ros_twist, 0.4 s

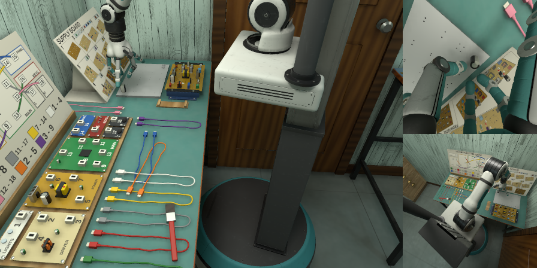R 635 -57 873, -1 -1 -100, 100 5 -1, 27, tips 0 -21 147, 113 -36 129, 12 17 146, -12 18 146, -112 -37 130. Base. Camera -31 914 1461, 24 -74 -62, -95 -32 1

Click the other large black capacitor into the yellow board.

twist: {linear: {x: 0.019, y: 0.014, z: -0.069}, angular: {x: 0.01, y: 0.00, z: -0.04}}
gripper: {position: 0.027}
thumb: {thumb_x: 0.000, thumb_y: 0.000, thumb_z: 0.000}
index: {index_x: 0.000, index_y: 0.000, index_z: 0.000}
middle: {middle_x: 0.000, middle_y: 0.000, middle_z: 0.000}
ring: {ring_x: 0.000, ring_y: 0.000, ring_z: 0.000}
little: {little_x: 0.000, little_y: 0.000, little_z: 0.000}
cmd_vel: {linear: {x: 0.000, y: 0.000}, angular: {z: 0.000}}
